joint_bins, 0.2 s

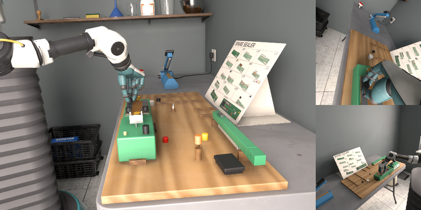R joints 1 37 101 58 -69 -35, 429 -343 93, 0 0 -100, 77 64 0, 10, tips 15 33 124, 24 58 125, 6 57 125, -10 43 57, -22 42 51. Torso joints 397. Base. Camera 121 -1201 315, 42 87 -27, 89 -45 -5

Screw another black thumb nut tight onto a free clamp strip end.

116 112 143 68 138 203 0 128 132 125 128 126 127 128 125 126 128 128 128 128 128 128 128 128 128 128
